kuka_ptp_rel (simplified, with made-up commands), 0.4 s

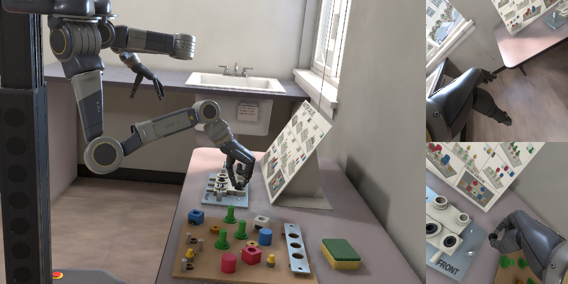R joints 42 27 -58 93 8 -73 26, 542 -196 86, 0 0 -100, 100 -9 0, 5, tips 15 34 125, 15 62 125, 7 45 65, -10 42 57, -22 41 52. L joints 17 83 99 123 -54 -114 -136, 244 438 205, 0 0 -100, -100 0 0, 96, tips 15 12 123, 21 -106 124, 4 -106 125, -13 -107 122, -28 -104 102. Torso joints 577. Base. Camera 305 -1387 556, 12 95 -28, 99 -10 8

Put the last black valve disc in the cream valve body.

R: PTP_REL {A1 -12.60, A2 2.24, A3 -2.71, A4 -0.86, A5 -2.04, A6 -1.76, A7 8.10}
R: GRIP(0.0)
L: PTP_REL {A1 0.00, A2 0.03, A3 -0.06, A4 0.01, A5 -0.05, A6 -0.03, A7 0.01}
